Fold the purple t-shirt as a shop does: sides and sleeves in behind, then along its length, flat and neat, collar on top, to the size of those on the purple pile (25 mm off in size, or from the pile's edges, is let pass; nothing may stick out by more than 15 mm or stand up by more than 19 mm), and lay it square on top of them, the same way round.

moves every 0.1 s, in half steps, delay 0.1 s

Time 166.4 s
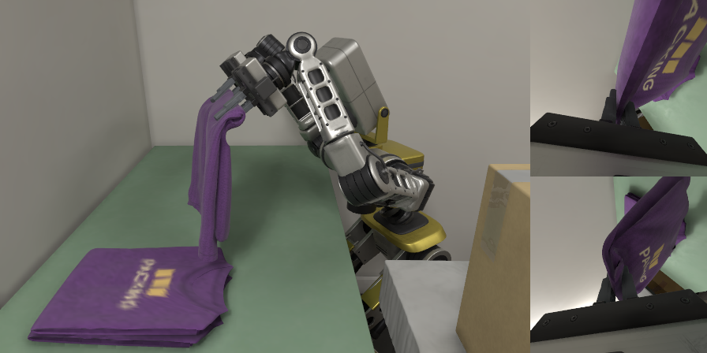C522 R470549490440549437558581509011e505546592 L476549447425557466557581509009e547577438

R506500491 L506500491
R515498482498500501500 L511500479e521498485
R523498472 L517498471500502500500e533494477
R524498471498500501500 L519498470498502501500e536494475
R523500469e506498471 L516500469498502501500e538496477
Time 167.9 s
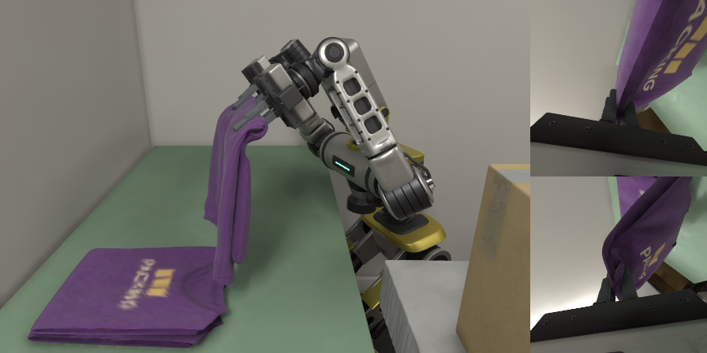C522 R484549468439546435557582504011e509547572 L487549426423555468557582504009e565579426

R519502470497500502500 L513502468
R513500478 L508502479500502500500
hold
R500500500500500500500 L499500498
hold
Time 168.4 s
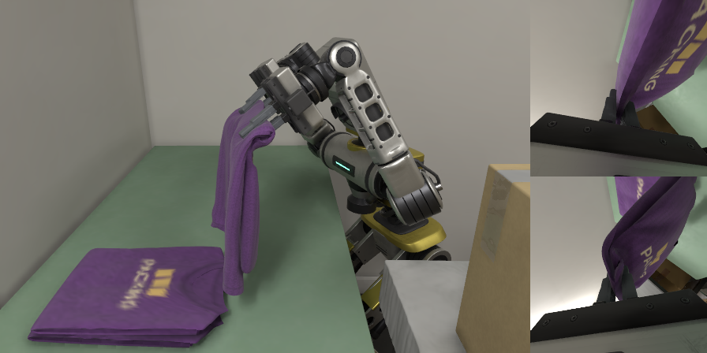C522 R488550462439544434557582502011e512547566 L490550419422555469557582502009e568581425

hold
hold
hold
hold
hold
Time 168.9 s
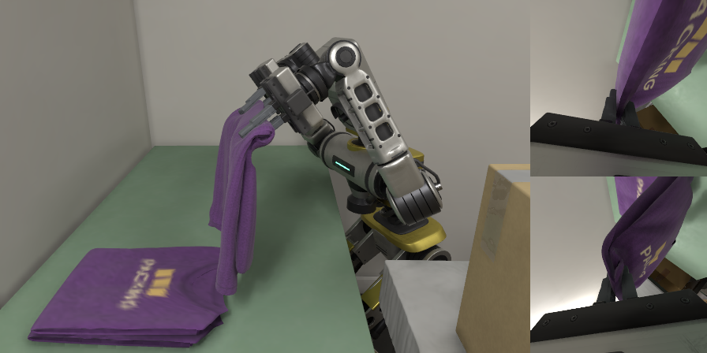C522 R488550462439544435557582502011e512547566 L490550419422555469557582502009e568581425

hold
hold
hold
hold
hold
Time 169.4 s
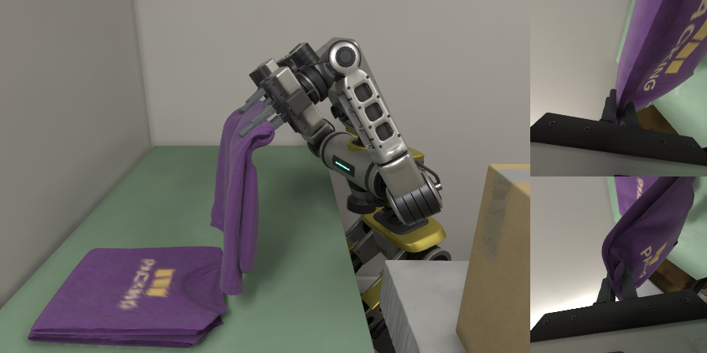C522 R488550462439544435557582502011e512547566 L490550419422555469557582502009e568581425

hold
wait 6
R502500496 L500502496
R505502490499500498500 L500504488500502500500
R508506486499502498500 L498506482502504499500
R508506483499502498500 L499506479502506499500
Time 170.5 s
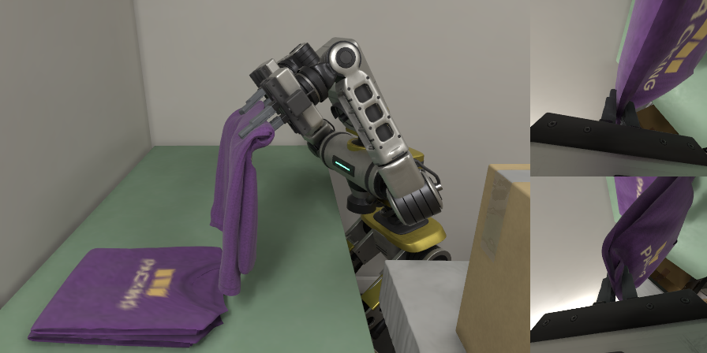C522 R488550461439544435557582502011e513548565 L490550419422555470557582502009e568581424

R509506480499502498500 L499506479502506499500
R510506478499502498500 L500506477502506499500
R511508477499502498500 L499508475503508498500
R510508478499502498500 L499508475502508496500
R510508478498502497500 L497508476502506496500
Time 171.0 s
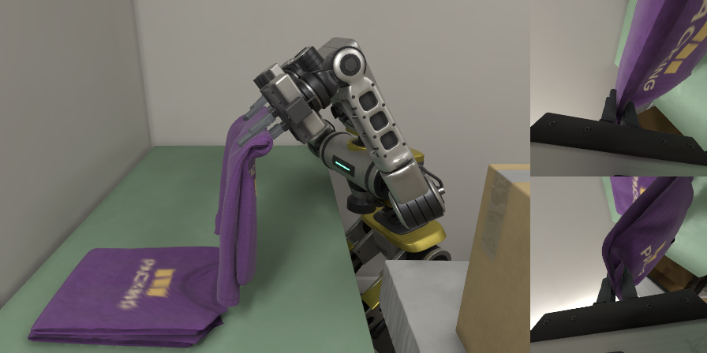C522 R491552455438545436559581500011e516549559 L489552413421557476559581500009e569583424

R510506478498502497500 L497508476502506499500
R510506478499502498500 L498506478502506499500
R509506480499502498500 L499506479502506499500
R506504487 L498504485501504497500
R505502490 L499504487501502497500
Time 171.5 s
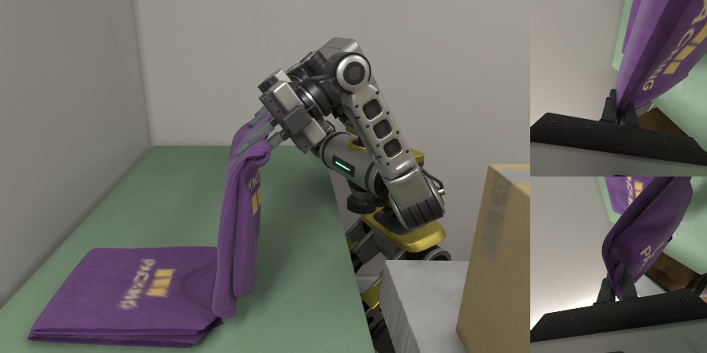C522 R493554449438546437561579498011e520552552 L489554407421559482560580498009e569583424

R503500493 L499502491502502499500
R501500497500500500500
hold
hold
L500500500
hold
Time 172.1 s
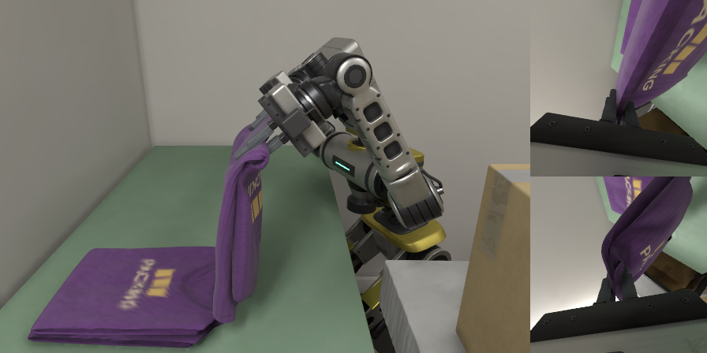C522 R494555447437546437561579498011e521553550 L489554405422560484561579497009e569582424

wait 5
R497504502 L495504499
R492508502 L492510498
R488512503 L488514500
R488512503 L488514500
R487512501 L487514498
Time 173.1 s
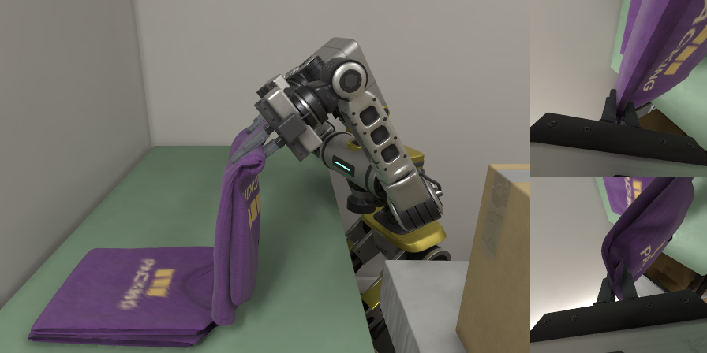C522 R492557448437546437561579497011e520553551 L487556405422560484561579497009e568583424

R485514502 L487514498
R483516503 L486516499
R482514502 L484518500
R482514502 L483516499
R480516503 L482516497
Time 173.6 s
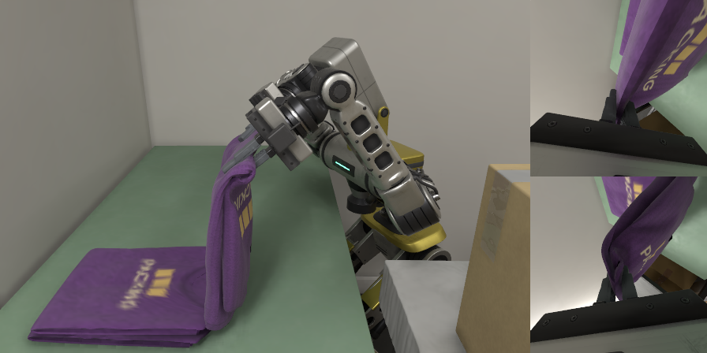C522 R488561448438546437561579498011e516554552 L483561405422560484561579497009e567586423

R479516504 L479518501
R478516502 L479518501
R475516501 L478516499
R473516502 L476516498498498501500
R473516502498498501500 L476516498
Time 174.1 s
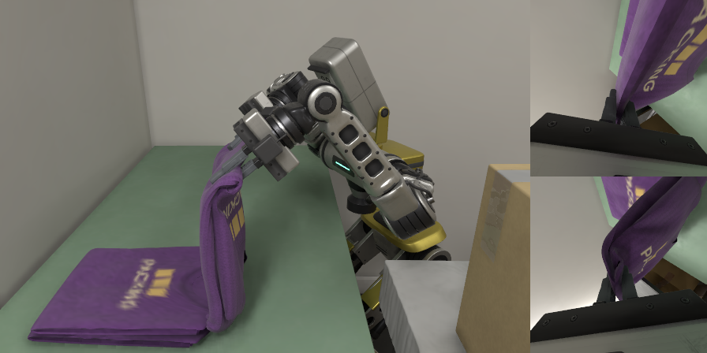C522 R482565448437546437561579497011e513556552 L477565405422560484561579497009e565588423

R473516502499498503500 L477516500499500503500
R473514502 L477516500499500503500
R473516502499500503500 L475516501
R472516503 L475516501499498503500
R472516503 L476516498
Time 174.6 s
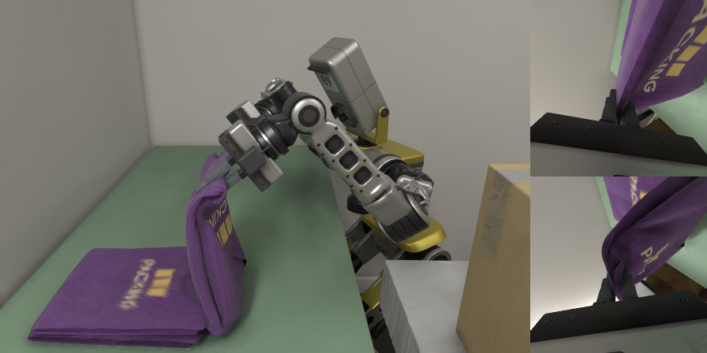C522 R474570448437544436559580497011e508558554 L470570405421558483560580497009e562590424

R473516502498498501500 L476516498
R473514502499498503500 L477514500
R473514502 L477514500499498503500
R473514502 L477514497
R475514501499498503500 L477514500
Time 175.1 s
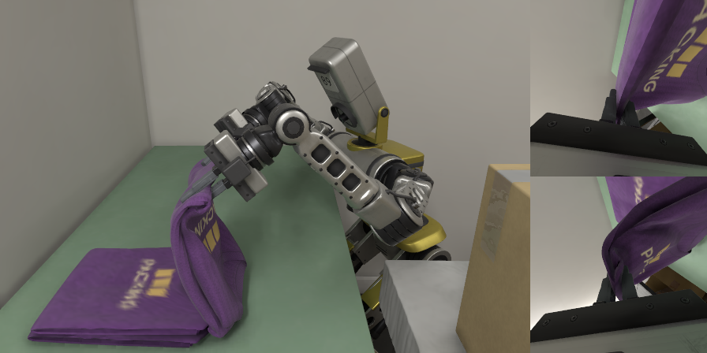C522 R468574448437544436559581497011e505560554 L464574405420557482559581497009e560592425

R476512503 L478512499499500503500
R476512503 L480512498
R478510502498498501500 L483512499499498503500
R488506503 L488508500
hold
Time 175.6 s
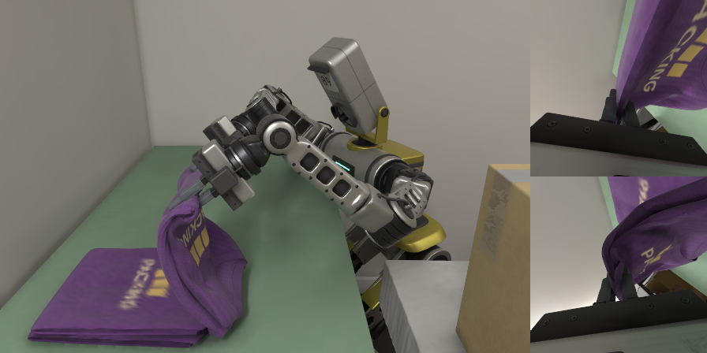C522 R461577448437542435557582497011e502563555 L459577405419556481557582498009e557593426

R501500502
hold
hold
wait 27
R496500500 L496500500
R491500501501500502500 L490500499
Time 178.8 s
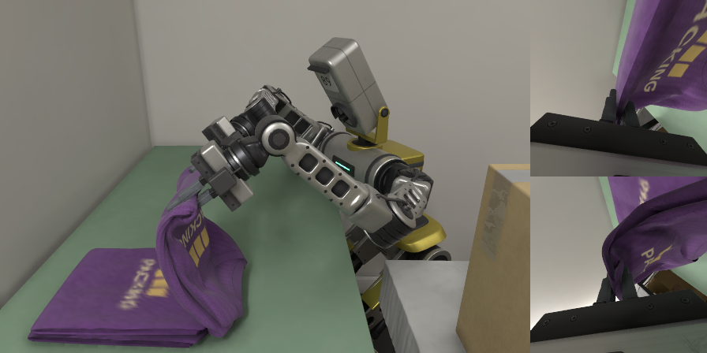C522 R461577448437542435557582497011e501563555 L459577405419556481557582498009e557593426

R487502501499500503500 L487500498498500501500
R485502502 L486500499
R483502503 L483502499499498503500
R480502503499498503500 L483502499
R482502502 L483504499
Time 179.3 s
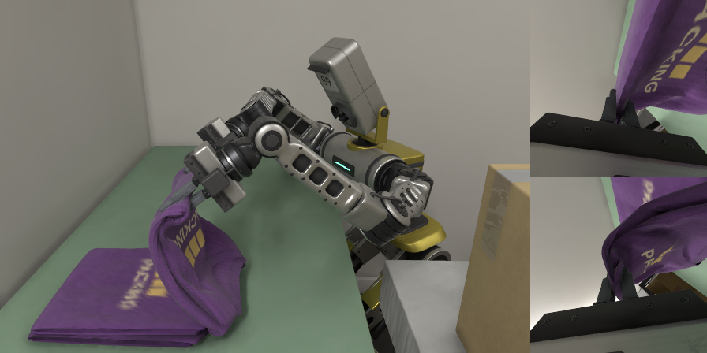C522 R458578448436541435557582497011e500564555 L455577405419555481556583497009e555593427

R480502503 L481502500499498503500
R480500503499498503500 L481500500
R480500503 L483502499
R482500502 L484502500499500503500
R485500502 L486502499
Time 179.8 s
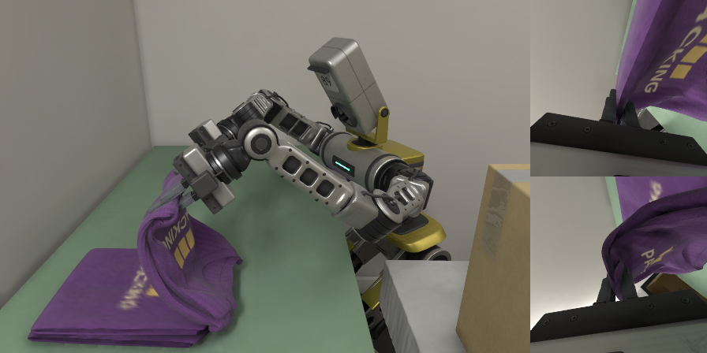C522 R453578448437540434555584498011e499566555 L450578405418554480555583498009e551592429

R487502501499500503500 L486502499
R488502503 L487500498
R492500502
L497500499
hold
